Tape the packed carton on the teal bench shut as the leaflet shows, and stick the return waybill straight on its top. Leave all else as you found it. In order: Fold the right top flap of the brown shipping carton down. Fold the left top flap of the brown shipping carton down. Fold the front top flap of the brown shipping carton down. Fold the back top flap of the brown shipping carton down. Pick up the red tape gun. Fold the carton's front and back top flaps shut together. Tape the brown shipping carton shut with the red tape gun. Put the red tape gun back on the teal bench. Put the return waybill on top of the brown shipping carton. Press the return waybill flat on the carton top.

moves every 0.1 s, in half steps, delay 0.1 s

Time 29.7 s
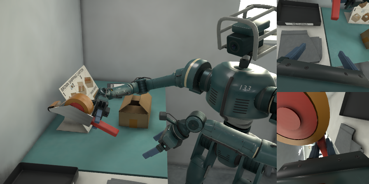C525 R466632464494507400469595508022e512641580 L521649445434571525536500593110e625622401

R548388474452528470500
R549398482452526467500
R548404489452524467500
R549412496453522465500
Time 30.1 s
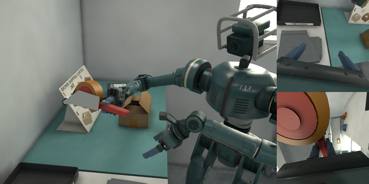C525 R477610460470475408494597476022e512637582 L521649445434571525536500593110e625622401

R551420500453520463500e491518465
R554428503456518460500
R553436505457518458500
R547450505458520457500
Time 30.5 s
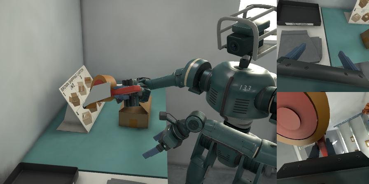C525 R489595461446459426517581443022e510643571 L521649445434571525536500593110e625621401

R541460505458520457500
R540468504460520455500
R543472501461516454500e533544351
R551476498464510456500e539524357
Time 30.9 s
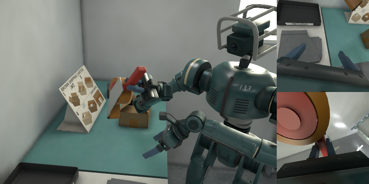C525 R499588461423464448531550419022e515657541 L521649445434571525536500593110e625621401

R554480495470504462500
R545486492477500471500
R531490493485498484500
R515494495
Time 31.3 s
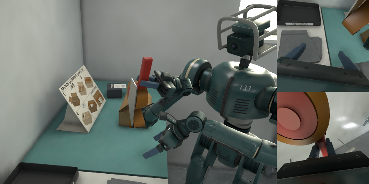C525 R509585459415474455539526412022e523658519 L521649445434571525536500593110e625621401

hold
R500498500500500500500
hold
hold
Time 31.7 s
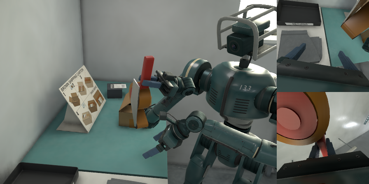C525 R509585459415474455539525412022e524658518 L521649445434571525536500593110e625621401

B498497497
B493493491
B488488485
B484484479
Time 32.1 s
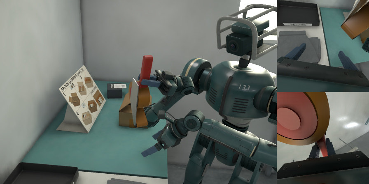C525 R508585466414474457537525411022e524658525 L519649451435571527538500592110e622622405

B480480474
R499498501501500501500 B476476469
R500498503 B473472465
B470470461
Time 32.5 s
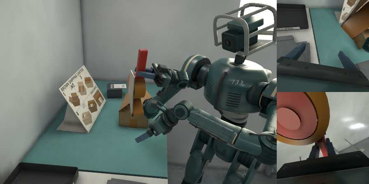C525 R503585492410474465529526408022e524658549 L513649476438571533547500588110e611622420

B467468458
B466467456
B465466455
B464465454
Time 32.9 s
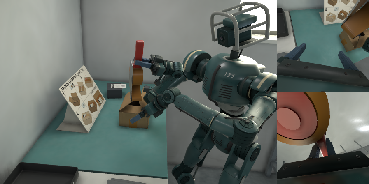C525 R501585530406474477516526405022e530658584 L509649513443571541558500581110e599621445

B464465455
B466466456
B467468457
B469470460
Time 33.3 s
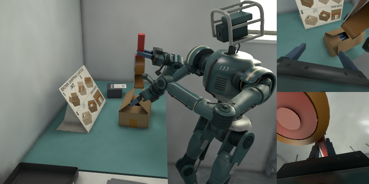C525 R504585569404474490503526403022e540658618 L509649551449571548569500573110e589621471

B472473464
B476476469
B480479474
B484483478
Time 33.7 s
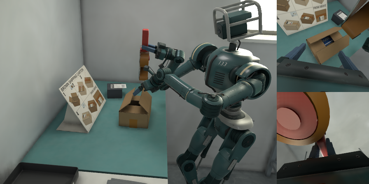C525 R510585596404474500493526404022e551658642 L513649578454571553576500566110e585621490

B488488484
B493493490
B497497496
hold
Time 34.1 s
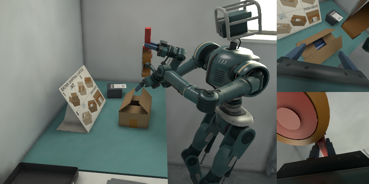C525 R513585605404474503490526404022e555658650 L515649587456571555578500563110e584621497

hold
hold
hold
R495510509 L487510505500512500500
